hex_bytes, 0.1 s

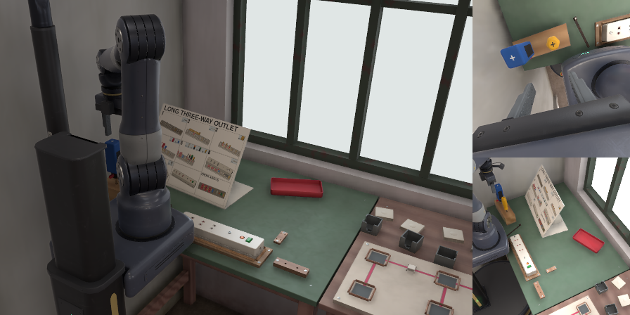R -344 595 1329, -1 100 0, 90 0 -43, 60. Base. Camera 882, 1 45 89, 100 -3 0

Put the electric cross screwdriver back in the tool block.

80080080080080080074E800800800
